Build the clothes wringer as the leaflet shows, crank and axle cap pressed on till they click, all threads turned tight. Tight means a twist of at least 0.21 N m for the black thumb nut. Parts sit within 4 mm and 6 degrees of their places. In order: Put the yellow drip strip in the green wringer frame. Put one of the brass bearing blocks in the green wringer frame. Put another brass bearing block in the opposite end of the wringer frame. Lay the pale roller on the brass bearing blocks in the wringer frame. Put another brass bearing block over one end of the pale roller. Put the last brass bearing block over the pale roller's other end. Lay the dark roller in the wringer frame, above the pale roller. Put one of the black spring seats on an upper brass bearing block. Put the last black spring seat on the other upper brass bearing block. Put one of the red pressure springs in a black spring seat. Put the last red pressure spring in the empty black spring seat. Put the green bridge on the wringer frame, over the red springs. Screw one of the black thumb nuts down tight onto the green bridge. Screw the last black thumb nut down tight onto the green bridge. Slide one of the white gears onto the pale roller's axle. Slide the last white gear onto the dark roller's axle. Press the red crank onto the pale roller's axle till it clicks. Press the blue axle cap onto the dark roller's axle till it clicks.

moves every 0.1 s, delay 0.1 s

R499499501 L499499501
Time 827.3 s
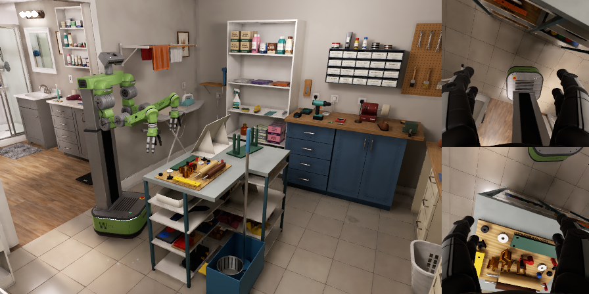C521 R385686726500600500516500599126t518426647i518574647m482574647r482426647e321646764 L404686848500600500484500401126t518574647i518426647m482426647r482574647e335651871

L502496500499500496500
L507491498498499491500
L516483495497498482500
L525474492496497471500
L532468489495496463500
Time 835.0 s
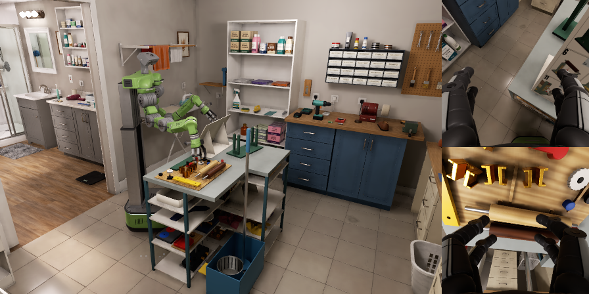C521 R464700700526596492532499595068t518454647i518538647m482538647r482462647e397656760 L486681907571571500501500400126t518574647i518426647m482426647r482574647e379682907

R472513443496510493500t500508500i500496500m500496500r500504500
R473512444496509493500t500503500i500493499m500493499r500507499
R474511448496509493500t500517496i500472492m500472492r500527492
R480508461496507495500t500504500i500499500m500499500r500499500
R487505476497505497500t500501500i500506501m500506501
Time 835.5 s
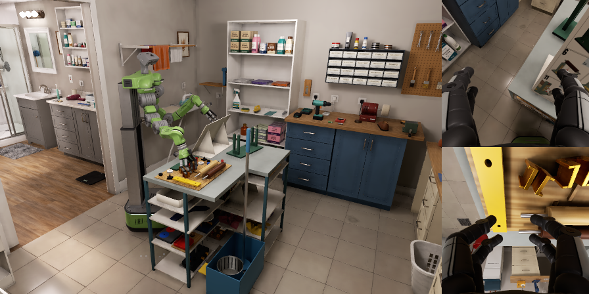C521 R451706671535592482547499588035t518470645i518521644m482521644r482480644e390655748 L486681906571571500501500400126t518574647i518426647m482426647r482574647e379682907

R495501490r500486503
hold
hold
hold
hold
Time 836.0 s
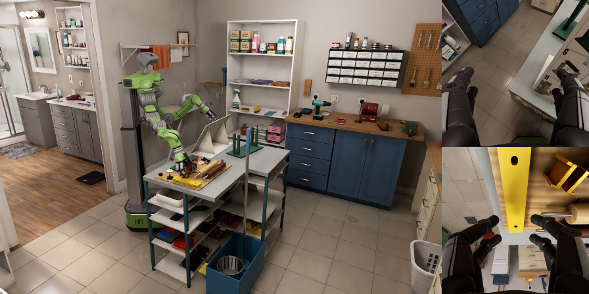C521 R449707666536591480549500587050t518467646i518532646m482532646r482467647e390655747 L486681907571571500501500400126t518574647i518426647m482426647r482574647e379682907

hold
R499503501
R499507501
R499514501
R500519501499500499500
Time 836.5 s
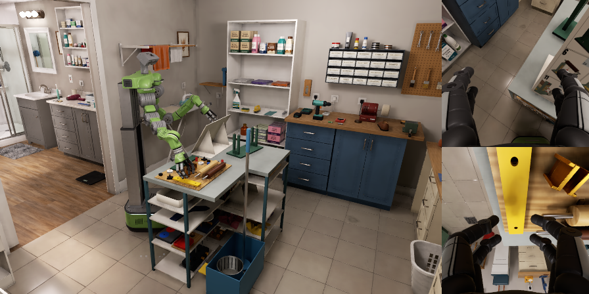C521 R449710666536591480549500587050t518467646i518532646m482532646r482467647e390656747 L486681907571571500501500400126t518574647i518426647m482426647r482574647e379682907

R500520502
R499516501
R499509501
R499504501
R499501502
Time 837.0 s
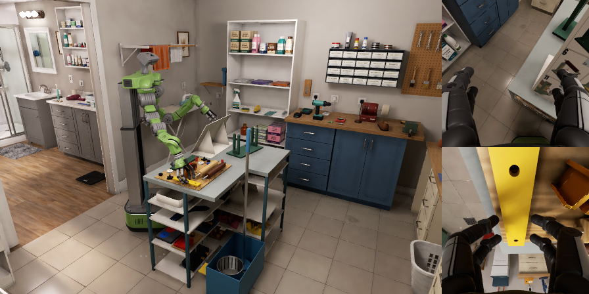C521 R450718666537590479549500587050t518467646i518532646m482532646r482467647e390659748 L486681906571571500501500400126t518574647i518426647m482426647r482574647e379682907

Rt500502500i500498500m500498500r500503500
R499499501t500505500i500495500m500495500r500505500
Rr500505500
Rt500505500i500495500m500495500r500505500
Rt500505500i500495500m500495500r500505500
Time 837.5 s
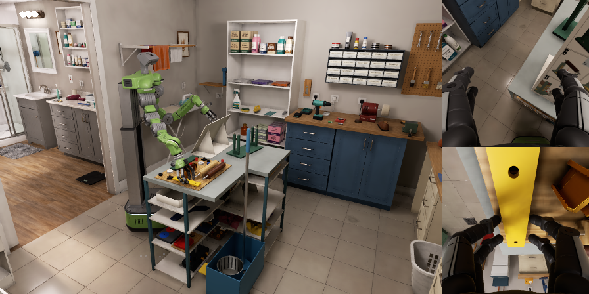C521 R450719666537590479549500587041t518471646i518528646m482528646r482472647e390659748 L486681907571571500501500400126t518574647i518426647m482426647r482574647e379682907

Rt500505500i500495500m500495500r500505500
Rt500499500i500501500m500495500r500505500
Rt500499500i500501500m500495500r500505500
Rm500496500r500505500
Rm500496500r500505500
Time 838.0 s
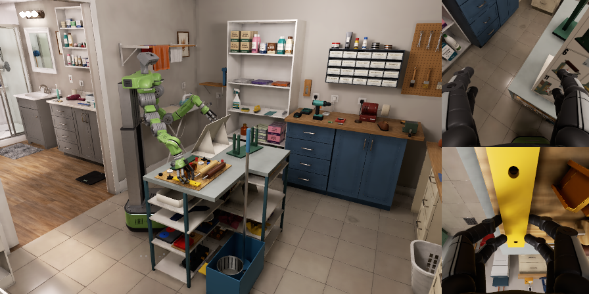C521 R450719666537590479549500587040t518473647i518528647m482521646r482479647e390659748 L486681907571571500501500400126t518574647i518426647m482426647r482574647e379682907

Rm500496500r500505500
Rm500496500r500505500
Rm500496500r500505500
Rm500496500r500505500
Rm500496500r500505500
